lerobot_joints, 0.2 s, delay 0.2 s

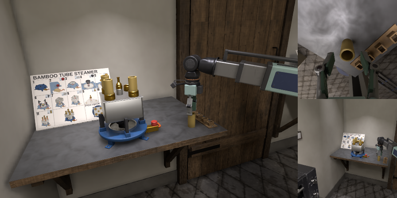R joints 49 98 70 70 0 -98 -2, 438 -449 85, 0 0 -100, -74 -68 0, 58. Torso joints 537. Base. Camera 891 293 430, -29 -90 -31, -95 32 -5
{"j1.pos": 49.1, "j2.pos": 98.2, "j3.pos": 70.0, "j4.pos": 69.9, "j5.pos": -0.1, "j6.pos": -98.3, "j7.pos": -1.7, "grip.pos": 60, "t1.pos": 536.7, "forward.pos": 0.0, "left.pos": 0.0, "turn_left.pos": 0.0}

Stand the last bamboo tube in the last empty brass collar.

{"j1.pos": 49.1, "j2.pos": 95.3, "j3.pos": 68.3, "j4.pos": 68.2, "j5.pos": -0.1, "j6.pos": -95.5, "j7.pos": -1.7, "grip.pos": 60, "t1.pos": 536.8, "forward.pos": -0.1, "left.pos": 0.0, "turn_left.pos": 0.0}
